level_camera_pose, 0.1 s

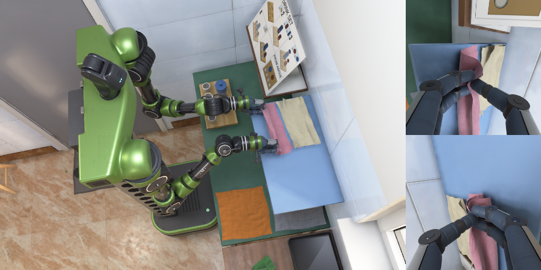R 125 1422 530, 74 67 7, -67 74 -6, 0, tips 0 -3 141, 12 6 144, -12 7 144. L 84 1421 719, 73 68 10, 67 -74 9, 0, tips 0 4 141, 12 -6 144, -12 -7 145. Base. Camera 1825, -12 91 39, 99 13 0
R531855382574567507433574494000t500500500i500500500m500500500 L521855430573568510567426509000t500500500i500500500m500500500 B500500500

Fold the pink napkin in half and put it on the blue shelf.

R527859382575565507435576494000t500514492i500486493m500486493 L517859429574566510565425508000t500486492i500514493m500515493
